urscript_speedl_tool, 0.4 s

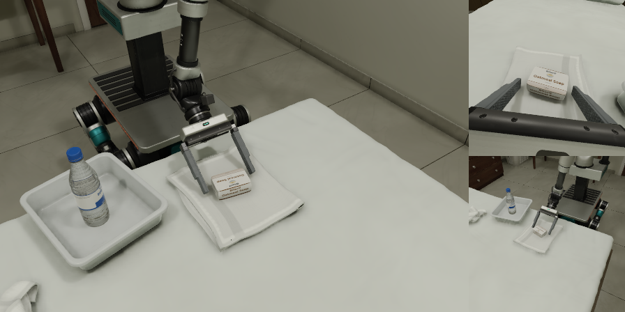R -42 774 820, 41 60 -69, -86 1 -50, 126. Camera 1304, -2 65 76, 100 3 0

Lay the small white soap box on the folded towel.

speedl(in_tool([0.080, -0.001, -0.128, -0.01, -0.11, -0.01]), a=5)
rq_move(3)
